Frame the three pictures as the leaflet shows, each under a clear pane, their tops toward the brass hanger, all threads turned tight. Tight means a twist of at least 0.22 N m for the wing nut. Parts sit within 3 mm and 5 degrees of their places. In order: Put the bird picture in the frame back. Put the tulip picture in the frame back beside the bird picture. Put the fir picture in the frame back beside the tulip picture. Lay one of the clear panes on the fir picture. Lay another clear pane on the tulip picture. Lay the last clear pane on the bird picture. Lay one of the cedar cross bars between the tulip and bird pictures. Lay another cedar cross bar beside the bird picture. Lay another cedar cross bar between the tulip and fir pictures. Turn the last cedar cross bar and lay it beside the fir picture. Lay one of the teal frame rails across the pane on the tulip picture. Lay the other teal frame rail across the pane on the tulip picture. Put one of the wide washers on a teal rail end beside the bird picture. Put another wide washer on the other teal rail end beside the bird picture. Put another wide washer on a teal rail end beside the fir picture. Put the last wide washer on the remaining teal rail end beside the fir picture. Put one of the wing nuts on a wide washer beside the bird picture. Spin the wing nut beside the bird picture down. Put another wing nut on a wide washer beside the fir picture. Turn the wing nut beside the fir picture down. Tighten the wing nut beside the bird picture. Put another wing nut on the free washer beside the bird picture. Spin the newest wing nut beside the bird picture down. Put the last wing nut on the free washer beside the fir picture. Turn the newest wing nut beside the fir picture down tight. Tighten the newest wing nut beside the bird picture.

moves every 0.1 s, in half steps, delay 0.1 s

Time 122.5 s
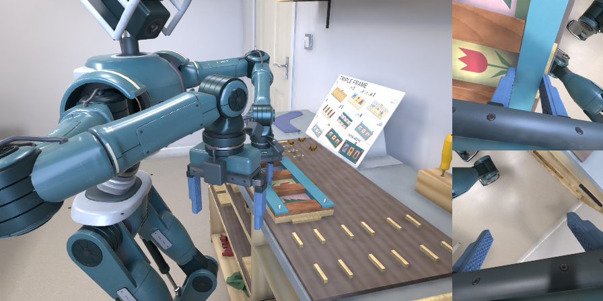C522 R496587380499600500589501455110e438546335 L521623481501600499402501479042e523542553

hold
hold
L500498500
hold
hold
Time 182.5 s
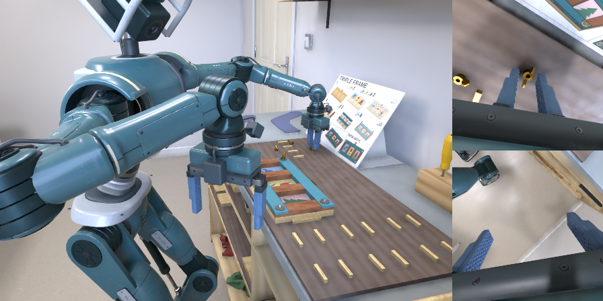C522 R496587380499600500589501455110e438547335 L580628566499600500546500411027e510550576

hold
L500500500
L500500500500500500482
L500500500
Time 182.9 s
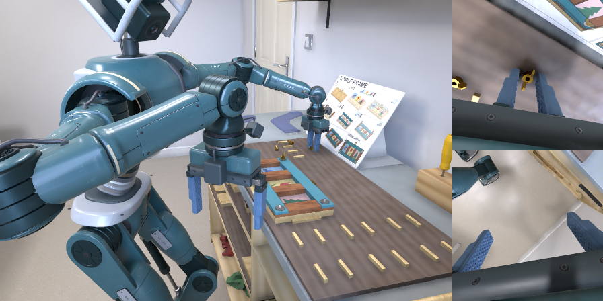C522 R496587380499600500589501455110e438547335 L580629565499600500546501411027e510550576

hold
hold
hold
hold
L500482500
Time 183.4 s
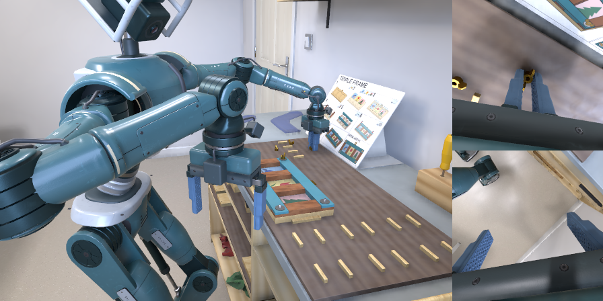C522 R496587380499600500589501455110e438547335 L580629565499600500546500411014e510550576

L499462499
L498440489
L496426474e494460505
L492440459
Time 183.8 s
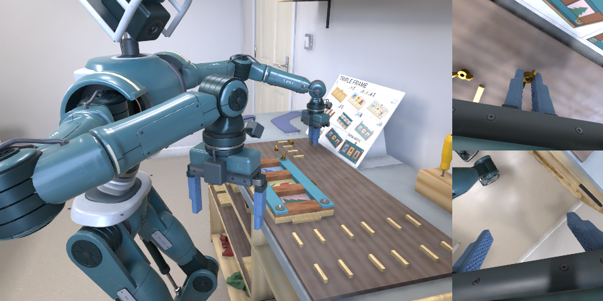C522 R496587380499600500589501455110e438547335 L580619564500600500546500411014e508544578

L488466444
L487486434499502501500
L488496430
L487500428500502500500
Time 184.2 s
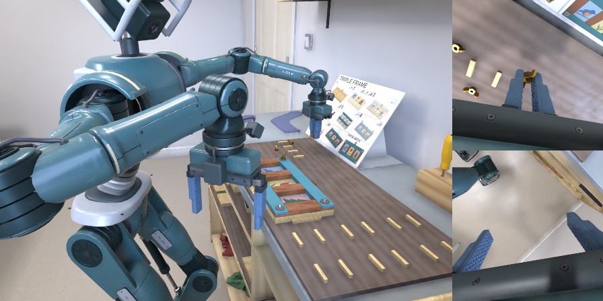C522 R496587380499600500589501455110e438547335 L578612551499600500545500411014e509541576

L487500428
L487500431499502501500
L487500431
L488500430500502500500
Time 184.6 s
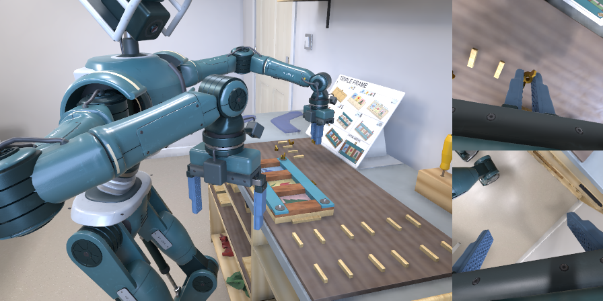C522 R496587380499600500589501455110e438547335 L575612536499600500544500410014e512540572

L487500428e520488469
L485500430
L488500430499502501500
L487500431
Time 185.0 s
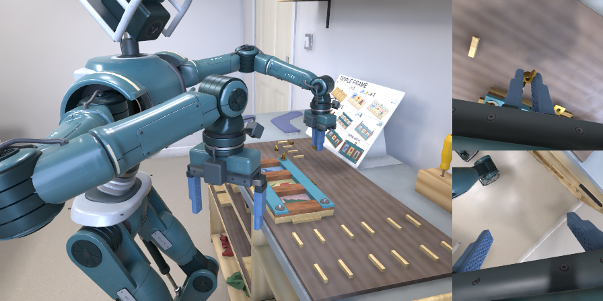C522 R496587380499600500589501455110e438547335 L572612520499600500543500410014e517539565

L487500431
L488500430
L487500428499502499500
L487500431
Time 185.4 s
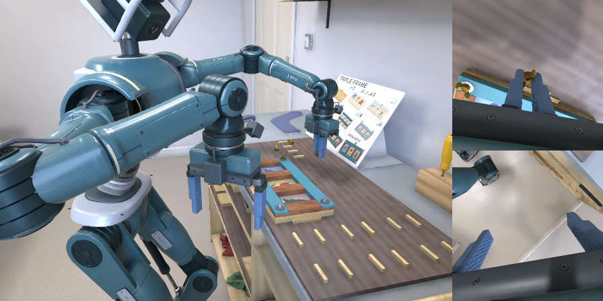C522 R496587380499600500589501455110e438547335 L570612504499600500542500409014e521539557

L487500431500502500500
L488500430
L487500428500502500500
L487500428
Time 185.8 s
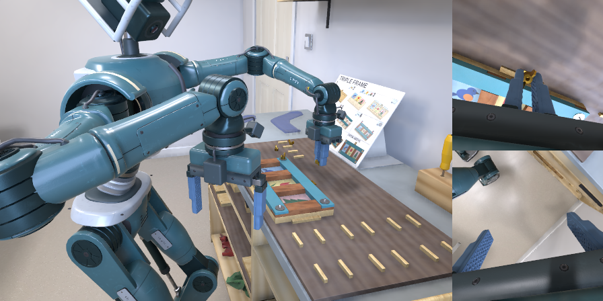C522 R496587380499600500589501455110e438547335 L567612489499600499541500409014e525539547

L487500431
L487500431500502500500
L488500430
L488498430499502499500
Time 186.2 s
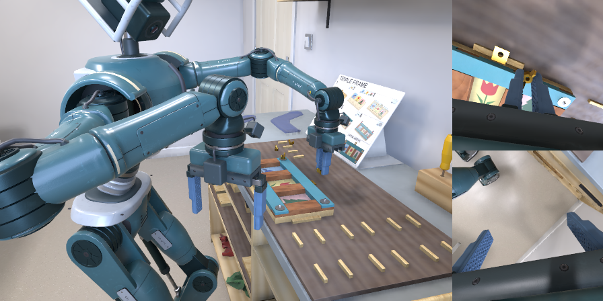C522 R496587380499600500589501455110e438547335 L564612473499600500540500408014e527540535

L487498428e503498441
L485500430e501496438
L488500433500502500500e498502440
L490500444
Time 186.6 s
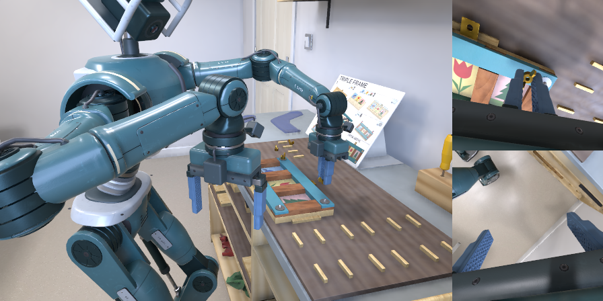C522 R496587380499600500589501455110e438547335 L561612458499600499539500408014e527540521

L492500459
L496500477
hold
hold
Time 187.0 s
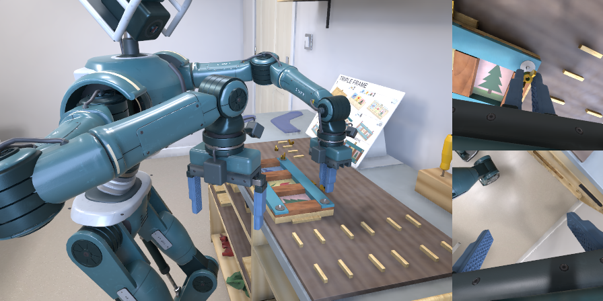C522 R496587380499600500589501455110e438547335 L560612450499600499539500408014e527540516

hold
hold
L500502500500496500500
L500504500500492500500
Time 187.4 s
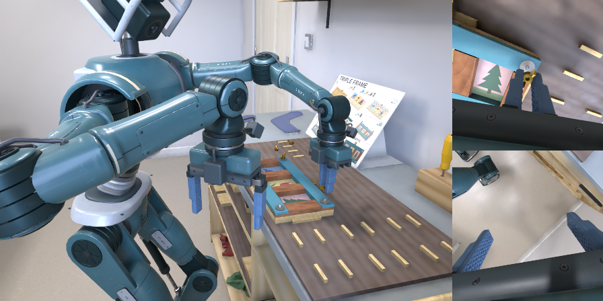C522 R496587380499600500589501455110e438547335 L560612450499600499540500408014e527541516

L500508500500486500500
L499512501500484500500
L499516501500488500500
L501520501
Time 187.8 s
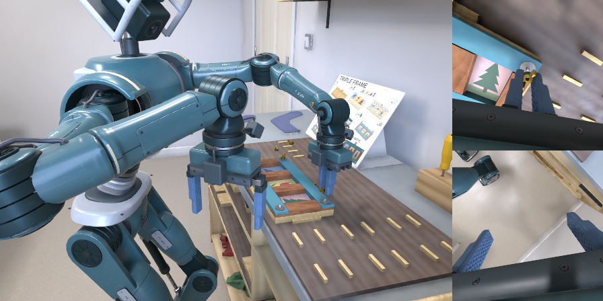C522 R496587380499600500589501455110e438547335 L560615450499600499549500413014e527542516

L501516501
L500510500
L500506500
L500506500
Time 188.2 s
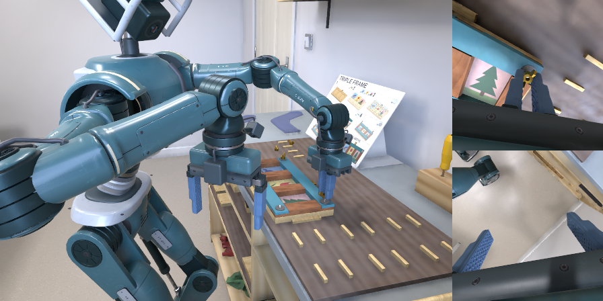C522 R496587380499600500589501455110e438547335 L560618450499600499549500413014e527543516

L500506500
L500506500
hold
L500502500
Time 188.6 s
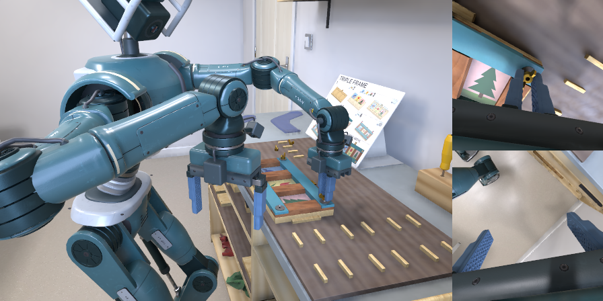C522 R496587380499600500589501455110e438547335 L560619450499600499549500413014e527544516

hold
hold
L500500500500546500500
L500500500500584500531
L500500500500562500500
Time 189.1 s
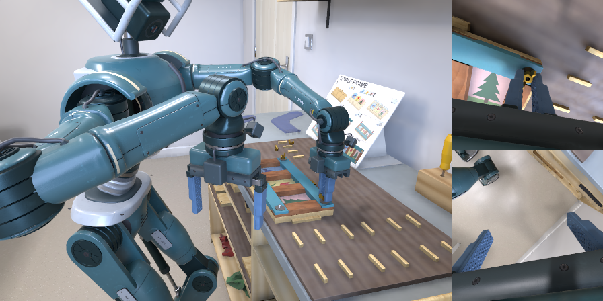C522 R496587380499600500589501455110e438547335 L560619450499600499519500402018e527545516

L500500500500522500500
hold
hold
hold
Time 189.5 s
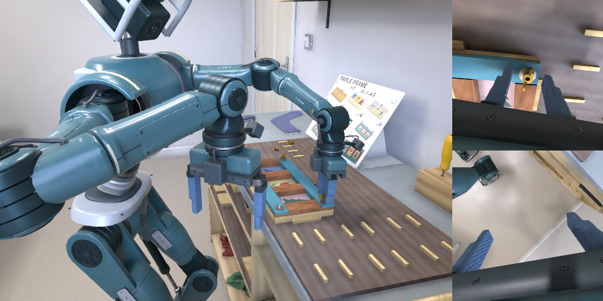C522 R496587380499600500589501455110e438547335 L560619450499600499509500400045e527545516

L497500503
L487498509
L475496517
L473498518
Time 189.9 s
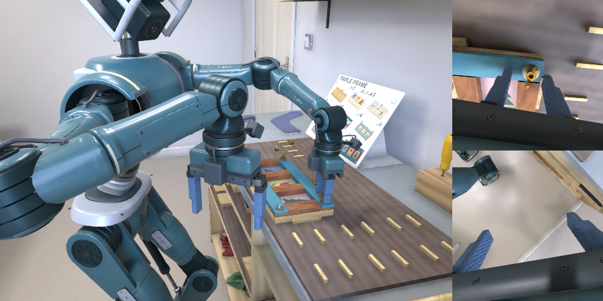C522 R496587380499600500589501455110e438547335 L557619452499600499509499400045e528544519

L478500520
L486500526
L495500531
L505500530
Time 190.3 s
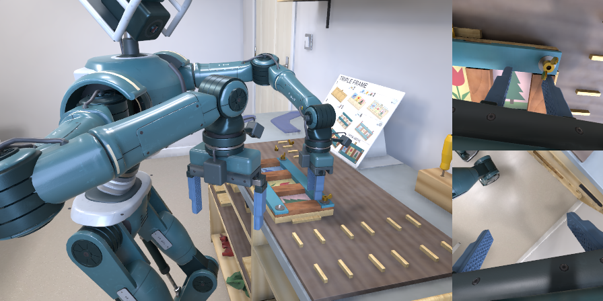C522 R496587380499600500589501455110e438547335 L554618457499600499509499400045e528542526

L518502527
L537500518
L551500508
L544500495
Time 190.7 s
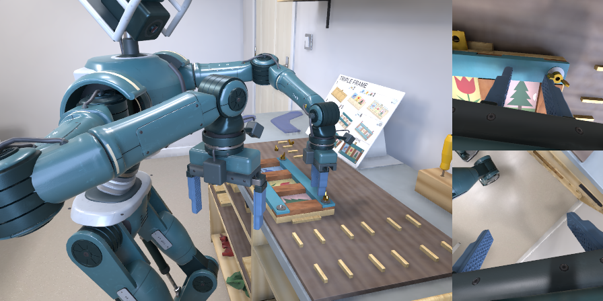C522 R496587380499600500589501455110e438547335 L560619461498600499509499400044e528543526

L531500486
L514500474
L506498465
L498498464
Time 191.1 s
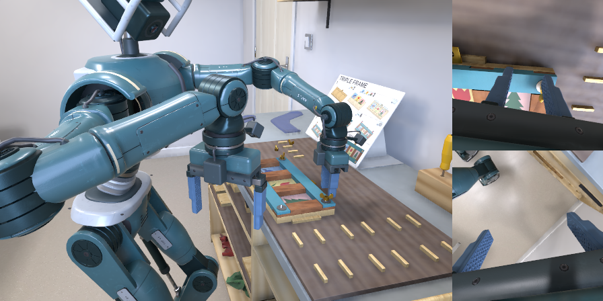C522 R496586380499600500589501455110e438547335 L565619457498600500510500400044e528545520

L482500471
L463502482
L451502490
L462502496
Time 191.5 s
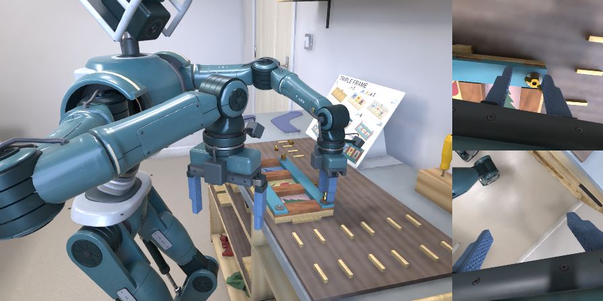C522 R496587380499600500589501455110e438547335 L558619453499600499510500400045e528544519

hold
hold
hold
L491500508
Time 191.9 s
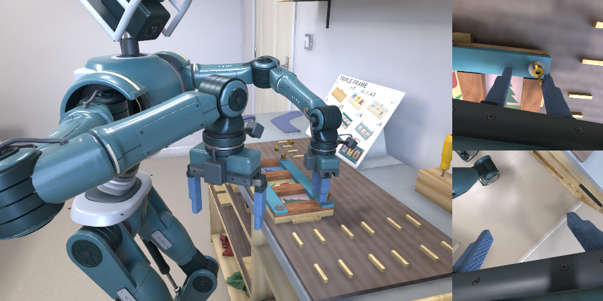C522 R496587380499600500589501455110e438547335 L556619453499600499510499400045e528544520

L482500516
L486500526
L494500532
L505500533
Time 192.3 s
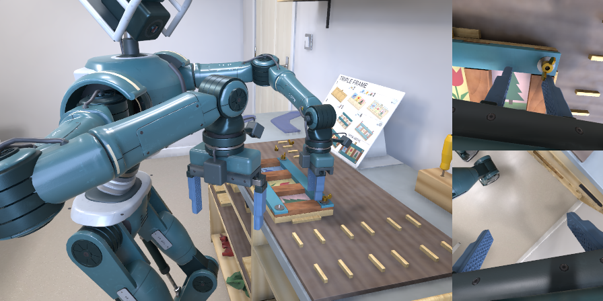C522 R496587380499600500589501455110e438547335 L554619457499600499509499400045e528542526

L517500528
L537500518
L551500508
L543500497
